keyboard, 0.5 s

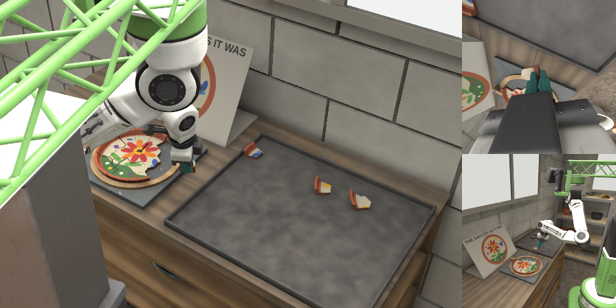R -107 1021 1198, 4 96 29, -10 30 -95, 7. Base. Camera 1970, 0 63 77, 100 -1 0

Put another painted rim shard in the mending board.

> a68 f12 w26 q36 x7
